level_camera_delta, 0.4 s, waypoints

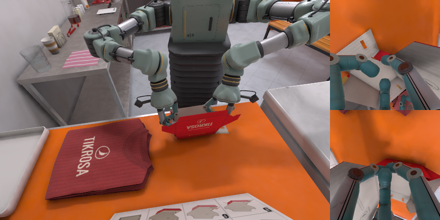R -20 493 372, 16 93 -34, 40 25 88, 7, tips 0 -4 141, 9 5 147, 17 -10 108. L 174 507 382, -18 89 -43, 19 -39 -90, 10, tips 0 0 147, 17 -9 108, -17 -10 108. Base. Camera 571, -6 74 67, 100 8 0

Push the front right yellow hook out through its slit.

R546486517508479500499t500500500i499500500m500500500 L500504501501500500501t500500499i500500500m501500500 B500500500
